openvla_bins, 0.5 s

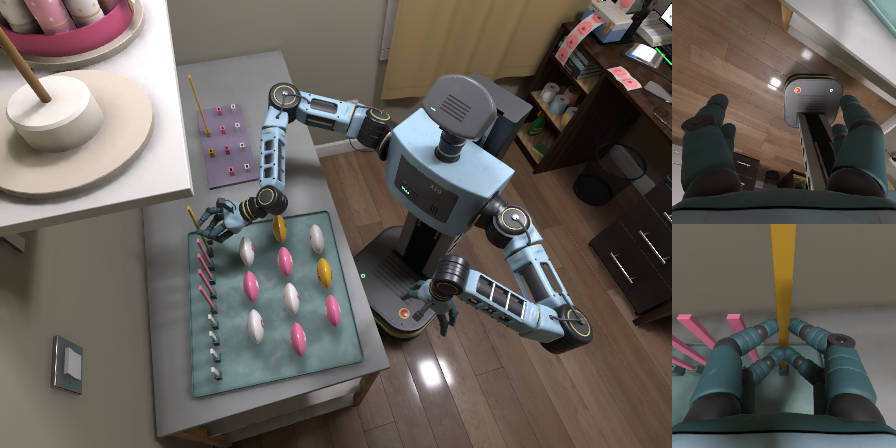R -370 18 1151, -90 36 23, -21 -84 50, 6, tips 19 -12 131, 19 11 131, -19 5 130, -19 -5 130. L 239 222 1064, -3 51 86, -70 -62 34, 112, tips 19 66 131, 19 -66 131, -19 -66 131, -19 66 131. Base. Camera 1157, 3 -52 -86

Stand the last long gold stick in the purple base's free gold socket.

129 111 104 128 128 128 0 128 128 128 128 128 128 128 128 128 128 128 128 128 128 128 128 128 128 255 128 128 128 128 128 128 128 128 128 128 128 128 128 128 128
